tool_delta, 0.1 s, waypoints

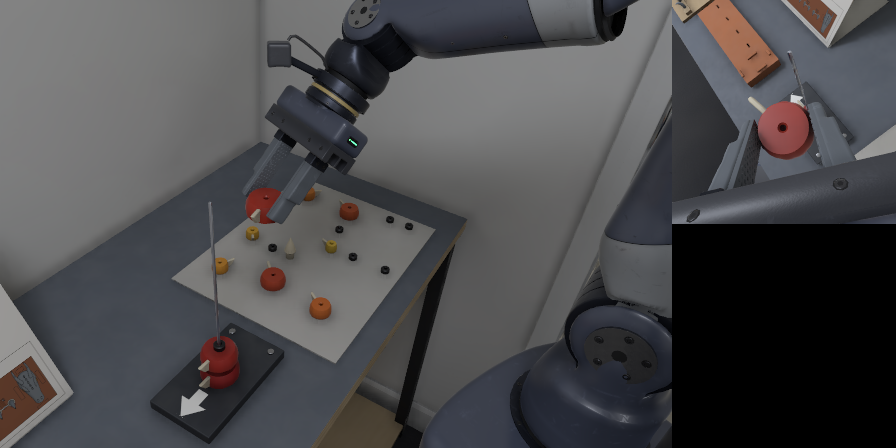R -48 363 521, -51 76 -40, -61 1 79, 43. Base. Camera 661, 5 60 80, 100 -8 0

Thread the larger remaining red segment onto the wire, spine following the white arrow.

R542489498485500517490 B500501500
